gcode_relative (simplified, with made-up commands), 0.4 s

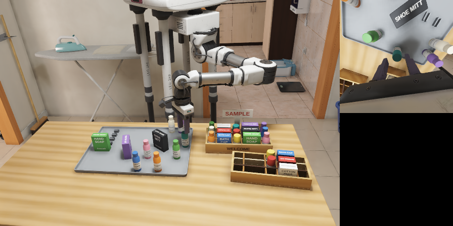R 486 -307 103, 1 -1 -100, -100 10 -1, 46. Base. Camera 1364 -864 759, -76 43 -49, 53 85 -7

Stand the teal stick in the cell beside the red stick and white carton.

G91 G1 X-0.6 Y-1.2 Z-24.6
